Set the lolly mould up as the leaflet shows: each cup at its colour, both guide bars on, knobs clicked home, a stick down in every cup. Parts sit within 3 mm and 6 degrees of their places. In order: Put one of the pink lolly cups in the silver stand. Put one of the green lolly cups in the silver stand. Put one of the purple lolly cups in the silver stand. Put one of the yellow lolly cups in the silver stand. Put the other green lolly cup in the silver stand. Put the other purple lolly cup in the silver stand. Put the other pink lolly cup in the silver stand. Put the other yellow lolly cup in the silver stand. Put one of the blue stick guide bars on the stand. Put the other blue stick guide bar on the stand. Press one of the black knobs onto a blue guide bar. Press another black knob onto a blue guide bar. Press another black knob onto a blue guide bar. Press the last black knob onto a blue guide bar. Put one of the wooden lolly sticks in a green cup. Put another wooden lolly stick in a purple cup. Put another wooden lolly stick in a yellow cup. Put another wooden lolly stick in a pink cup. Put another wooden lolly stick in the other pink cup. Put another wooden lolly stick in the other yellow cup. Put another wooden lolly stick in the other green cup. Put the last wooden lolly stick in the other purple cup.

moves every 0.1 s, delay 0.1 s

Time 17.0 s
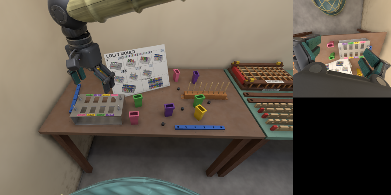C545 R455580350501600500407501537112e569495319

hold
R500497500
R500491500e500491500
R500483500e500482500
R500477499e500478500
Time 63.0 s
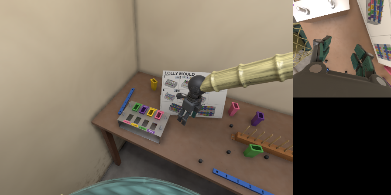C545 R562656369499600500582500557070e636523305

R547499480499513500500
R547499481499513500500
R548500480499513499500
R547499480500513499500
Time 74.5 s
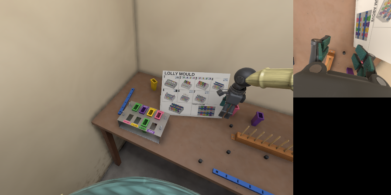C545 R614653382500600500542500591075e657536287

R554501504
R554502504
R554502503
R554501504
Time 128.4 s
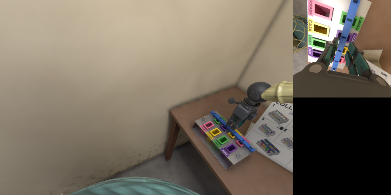C545 R617654361500600500590500544032e661527274

R499471500
R500479500499500500500
R500487501
hold
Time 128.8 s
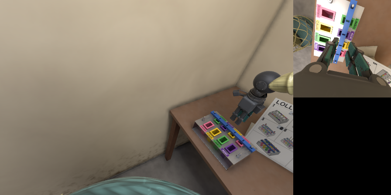C545 R617642361500600500590500544032e662521268

R499499500
hold
hold
B500500497
B500500488
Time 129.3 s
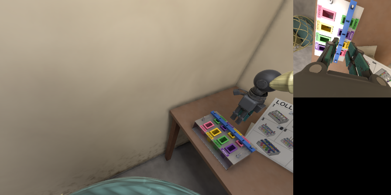C545 R617642361500600500590500544032e661520268

R500500500 B500500476
R501500499 B500500464
R501500498 B500500453
B500500443
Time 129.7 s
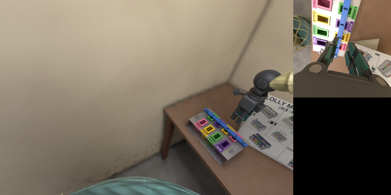C545 R617642361500600500590500544032e662521265

R500499499 B500500436
R500499499 B500500430
R500499499 B500500426
B500500424
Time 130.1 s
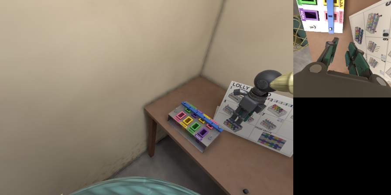C545 R618642360500600500590500544032e663521263

B500500425
B500500429
B500500433
B500500441
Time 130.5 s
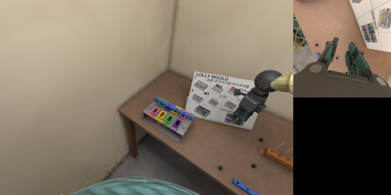C545 R618642360500600500590500544032e662521268

B500500449
B500500460
R498500501 B500500472
B500500484
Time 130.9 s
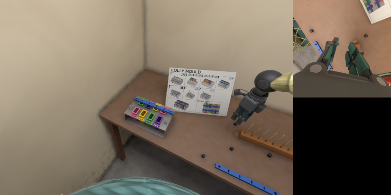C545 R618642360500600500590500544032e662521267

R497500502
hold
hold
hold
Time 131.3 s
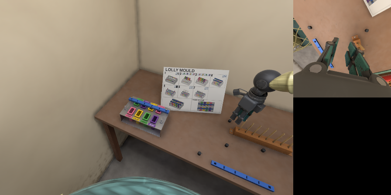C545 R617642361500600500590500544032e661521268

hold
R500496491500497500500
R501495481500493500504
R502503469500489500500
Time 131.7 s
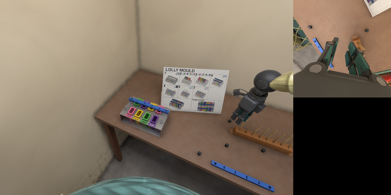C545 R617641359500600500589500546032e662520266

R503513460500485500508
R504521456500483500500
R504524456500484500500
R503525456500484500500
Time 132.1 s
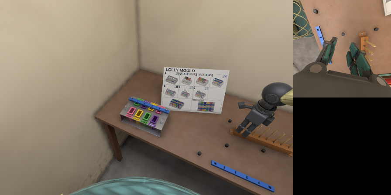C545 R619646343500600500577500563040e668523254

R503525456500484499500
R503527457499485499500
R503527460499486500503
R503525467500487500500
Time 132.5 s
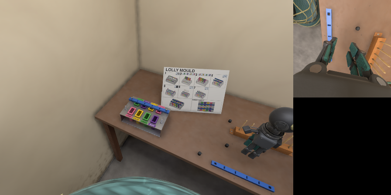C545 R620658324500600500560500580040e674530242

R502523472500490500500
R501521480499493500500
R501518487499495500500
R500513493500497499500
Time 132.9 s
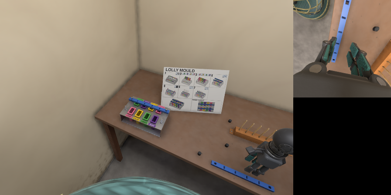C545 R622669311500600500545500589043e678537234

R500508496
hold
R499501500
hold
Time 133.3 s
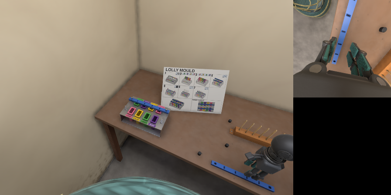C545 R622672309500600500544500590043e678538235

hold
hold
hold
R497507500
R495516500500500500497
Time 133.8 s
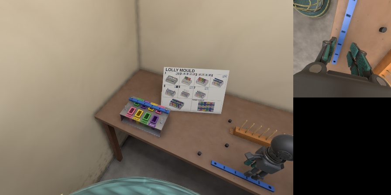C545 R622673309500600500544500590043e678539236

R494522500e501512516
R493524500500500501495e501514516
R494522500e500513515
R496519500500500500500e500511513
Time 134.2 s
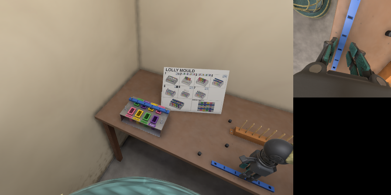C545 R619683309500600500544500590037e678544244

R498515500
R499511500
R499506499
hold
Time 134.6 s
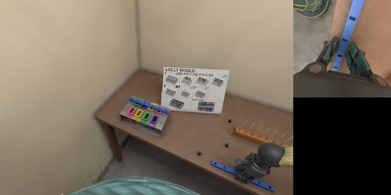C545 R618689309500600500544500590037e678547247

R500500500
R500500500500500500474
hold
hold
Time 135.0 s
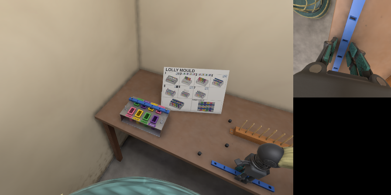C545 R618689309500600500544500590033e678547247

hold
hold
hold
R498487501
R495475504
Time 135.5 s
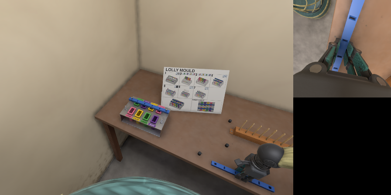C545 R618689309500600500544500590021e678546246

R483468511
R469468519
R461472526e485482536
R458476528e482485541
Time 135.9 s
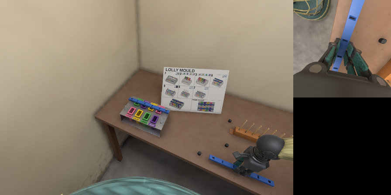C545 R609675315500600500544500590021e673537255

R456480528e479486545
R455482528e477488545
R455482528
R455482529
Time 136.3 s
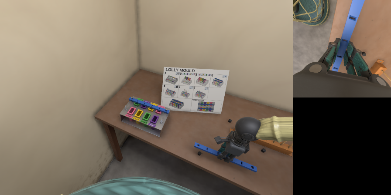C545 R592668326500600500544500590021e666532270

R455483529
R455483529500499501500
R456483529
R457483529e471495533
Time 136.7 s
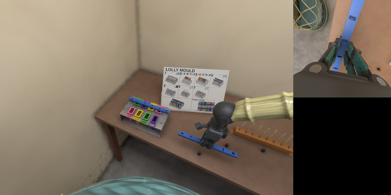C545 R570659340500600499543501590021e649526293

R456483529e470496532
R456484528e468495531
R455484529e467496530
R455486529
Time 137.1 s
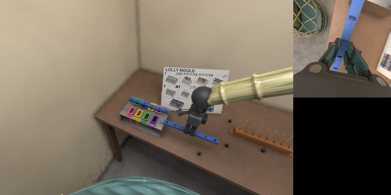C545 R553653351500600499543501590021e638524304

R455490529
R454494530
R454497530
R454499530
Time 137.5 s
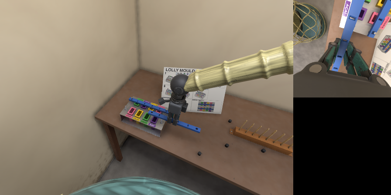C545 R530648366500600499543501590021e618525320

R455501529501499501500
R457502528
R462503525
R466504522
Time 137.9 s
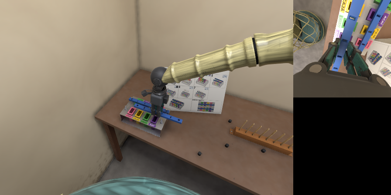C545 R511649378500600499542501591021e601531331

R471506519
R476508516
R484511511
R490513507
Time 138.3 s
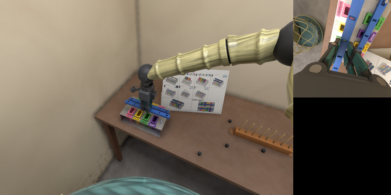C545 R499652386500600499542501591021e591536336

R496510503
R499506501
R500503499
R500501499
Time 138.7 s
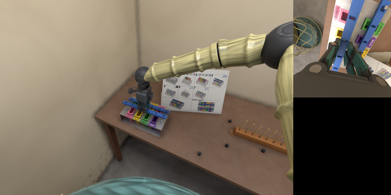C545 R497656388499600500542500591021e589539338

R500500500
hold
hold
R497501498
R494503497
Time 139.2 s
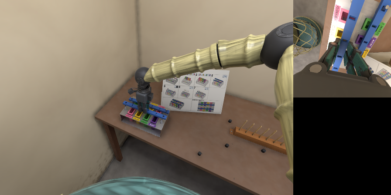C545 R497657387499600500542500591021e589539338

R495506498
R498508500
R500508500
R501508500
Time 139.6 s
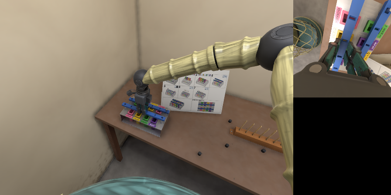C545 R495660387499600500542500591021e588541339

R501509500
R500511500
R500512500
R500511500
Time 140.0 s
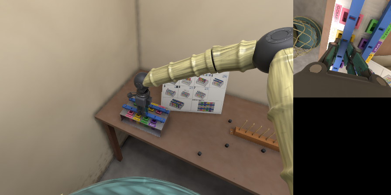C545 R496664387499600500542500591021e587543339

hold
hold
R500502500500500500510
hold
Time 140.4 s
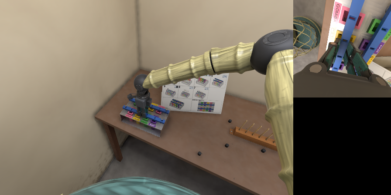C545 R496666387500600500542500591022e587544340

hold
hold
R499497500
R500488500
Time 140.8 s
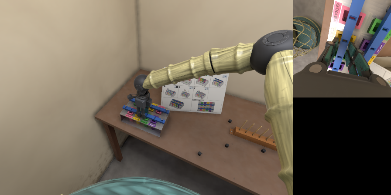C545 R495666387500600500542500591032e587544340

R502478498
R512471491
R525471484
R536477478
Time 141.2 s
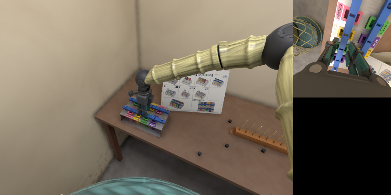C545 R501655383500600500542500591032e594536335

R542485474e536478478
R544492472
R544496472499501499500
R545500472
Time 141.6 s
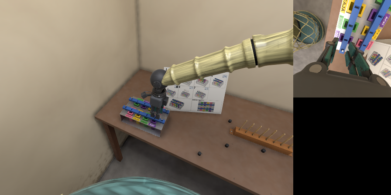C545 R520650372500600500543500590032e611528325

R546505472499501500503
R544510472
R543515473
R542518473
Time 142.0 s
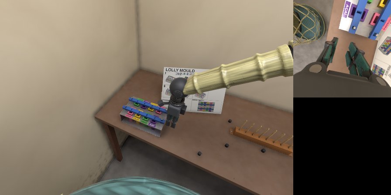C545 R537653361499600500544500590035e623526317

R541519473
R541519474500501499500
R541520474
R540521474
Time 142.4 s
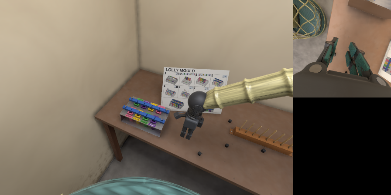C545 R558663348499600500544500590035e641529304

R539521476
R533520479
R527520483
R520519487
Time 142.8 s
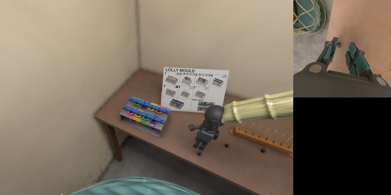C545 R573672339499600500544500590035e651533295

R514516491
R509512495
R504508498
R501504499
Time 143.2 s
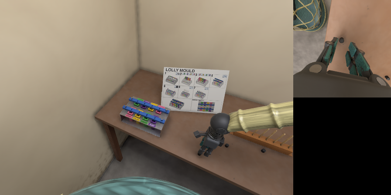C545 R577677336499600500544500590035e653536293

hold
R499500500
hold
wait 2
R495508500500501500497
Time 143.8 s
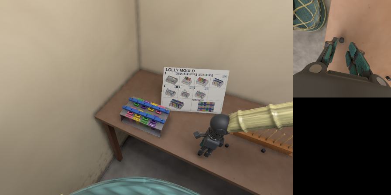C545 R577678336500600500544500590035e653537293

R491516500500501500495
R492518501
R495517501
R498515500
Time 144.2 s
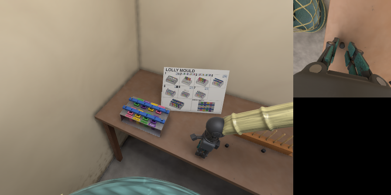C545 R574686336500600500545500589030e651542299

R500513499
R500507500
hold
hold
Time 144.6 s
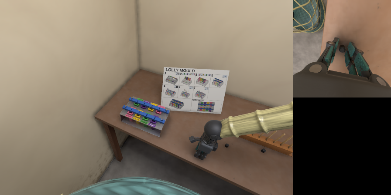C545 R574689336500600500545500589030e650545300

R500499499500500500478
R500500500
hold
hold
